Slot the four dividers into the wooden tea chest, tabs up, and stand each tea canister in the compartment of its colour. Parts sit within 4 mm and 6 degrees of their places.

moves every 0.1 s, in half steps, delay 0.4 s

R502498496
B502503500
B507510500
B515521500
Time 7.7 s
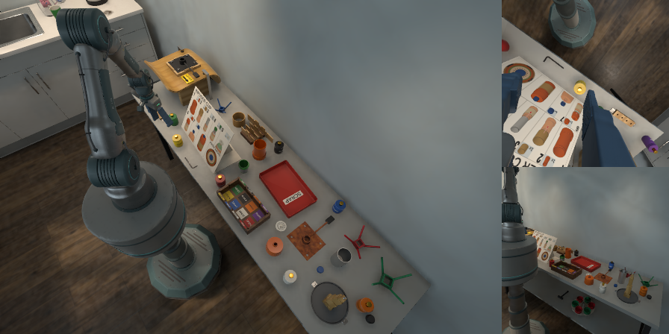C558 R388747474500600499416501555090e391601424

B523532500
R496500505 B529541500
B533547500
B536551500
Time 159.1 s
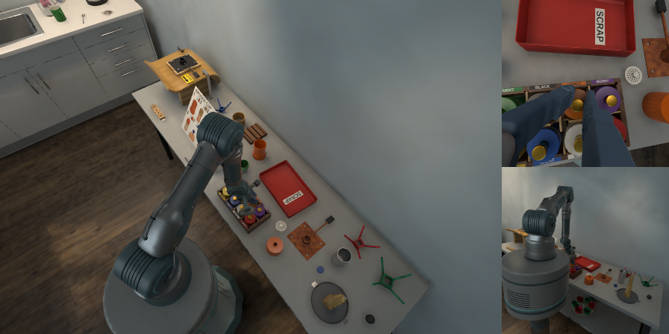C558 R515795381538592510528499404019e484640364

hold
hold
hold
hold
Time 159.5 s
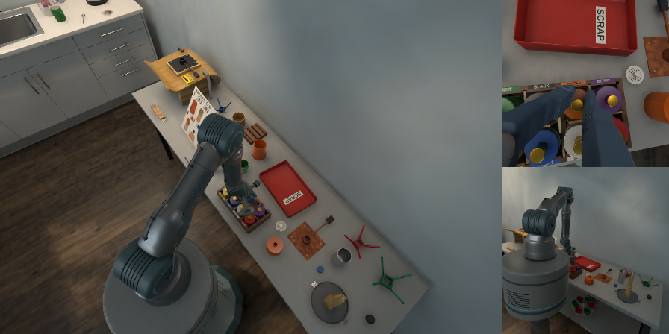C558 R515796381538592510528499404019e485642364

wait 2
R497474497
R496448494500500500516
R488418492
R482400492
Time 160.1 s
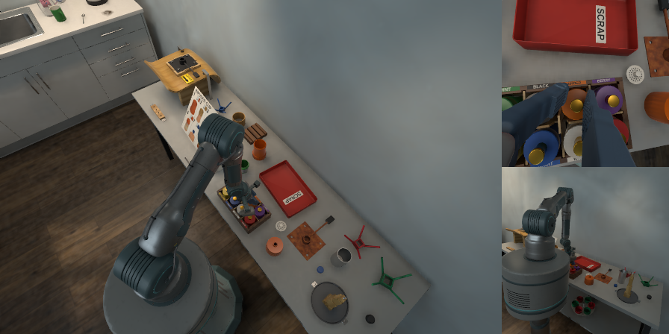C558 R515796381538592510528499404029e485642364

R477392492
R477398492
R481418493
R489444495
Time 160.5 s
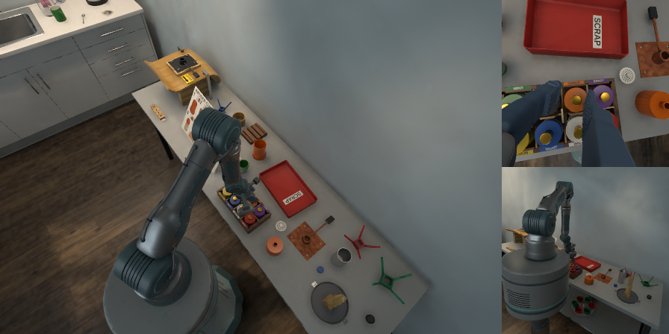C558 R513784380537592510529499404044e482633361

R495472497
hold
hold
hold
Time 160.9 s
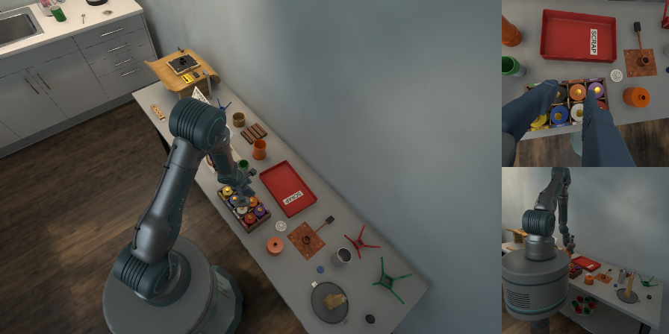C558 R509765379538592510529499404045e474615352

R498498495
hold
hold
hold
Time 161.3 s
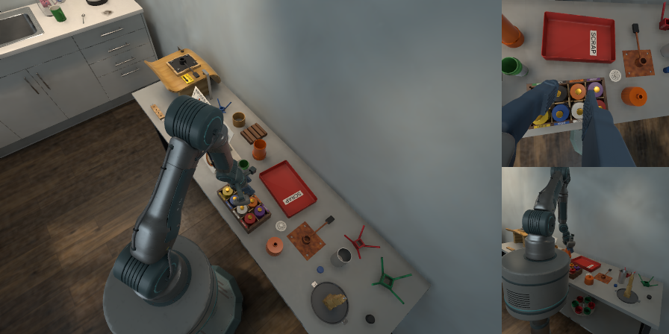C558 R509763379537592510528499404045e472612350

hold
hold
hold
hold
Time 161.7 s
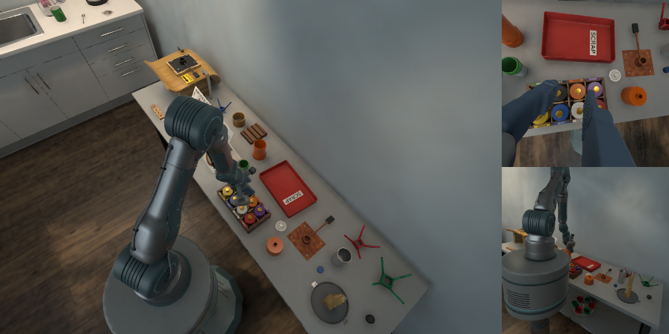C558 R509763379537592510528499404045e472612350

hold
hold
hold
hold
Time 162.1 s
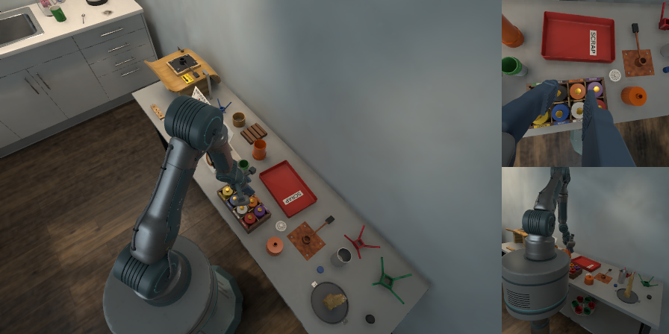C558 R509763379537592510528499404045e472612350

hold
hold
hold
hold
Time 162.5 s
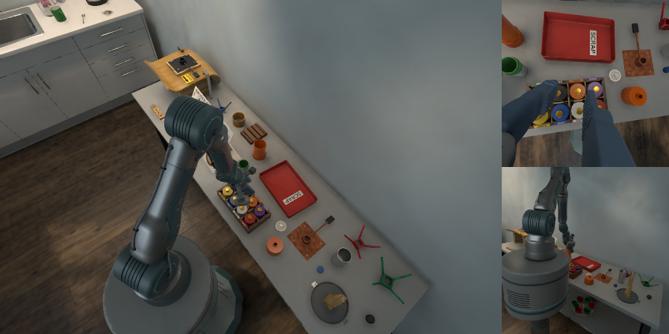C558 R509763379537592510528499404045e472612350

done
